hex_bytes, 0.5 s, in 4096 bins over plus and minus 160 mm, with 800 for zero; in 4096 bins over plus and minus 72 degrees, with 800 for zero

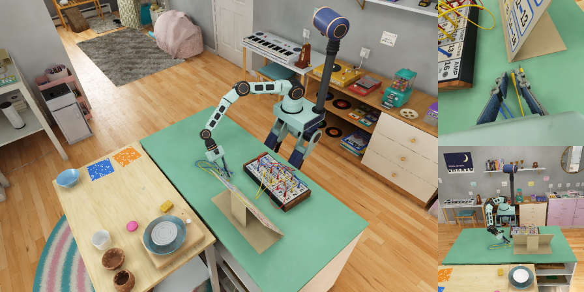R -30 1305 1124, 42 74 -52, -78 0 -62, 19. Base. Camera 1342, -4 68 73, 100 6 0

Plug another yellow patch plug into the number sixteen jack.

7637F98918018467FBDD0800800800
